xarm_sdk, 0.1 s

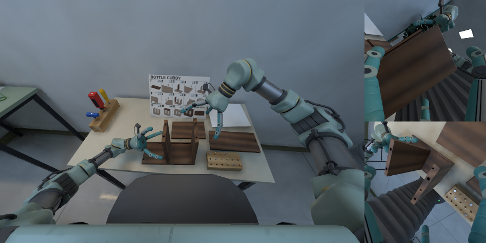R 461 -85 281, -16 48 -86, -4 -87 -48, 142, tips 0 -98 136, 84 49 137, -84 49 137. L 435 116 170, -1 -96 28, 0 28 96, 142, tips 0 88 143, 76 -44 143, -76 -44 144. Base. Head 0 49. Camera 104 1 686, 66 0 -76, 0 -100 0
right.set_servo_cartesian([461.4, -84.6, 281.4, -150.7, 8.9, 2.7])
right.set_gripper_position(850)
right.move_thumb(0.0, -97.8, 136.5)
right.move_index(83.9, 48.6, 136.9)
right.move_middle(-83.8, 48.5, 137.3)
left.set_servo_cartesian([434.8, 116.5, 169.8, 73.7, 0.0, -0.6])
left.set_gripper_position(850)
left.move_thumb(0.0, 88.1, 143.0)
left.move_index(76.4, -43.8, 143.4)
left.move_middle(-76.3, -43.9, 143.6)
base.move(0.0, 0.0, 0.0)
head.move(0.1, 48.8)

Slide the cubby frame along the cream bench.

right.set_servo_cartesian([457.8, -94.3, 283.7, -138.1, 7.8, 3.5])
right.move_thumb(0.0, -102.0, 133.2)
right.move_index(87.3, 50.8, 133.8)
right.move_middle(-87.3, 50.7, 134.2)
left.set_servo_cartesian([434.9, 116.3, 169.9, 73.7, 0.0, -0.6])
left.move_index(76.7, -43.9, 143.3)
left.move_middle(-76.5, -44.0, 143.5)
base.move(0.0, -0.1, 0.0)
